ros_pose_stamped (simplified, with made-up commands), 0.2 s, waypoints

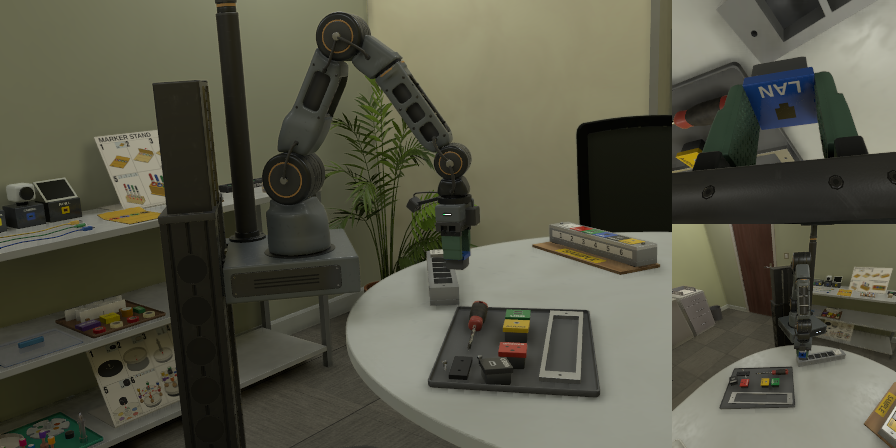R 382 -134 113, 1 -1 -100, 56 83 0, 42. Base. Camera 11 -1572 483, 8 98 -20, 99 -10 -7
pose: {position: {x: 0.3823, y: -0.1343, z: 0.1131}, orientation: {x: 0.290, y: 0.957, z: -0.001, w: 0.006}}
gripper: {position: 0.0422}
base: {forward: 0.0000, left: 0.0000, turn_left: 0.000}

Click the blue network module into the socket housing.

pose: {position: {x: 0.3802, y: -0.0805, z: 0.1120}, orientation: {x: 0.167, y: 0.986, z: -0.001, w: 0.006}}
gripper: {position: 0.0326}
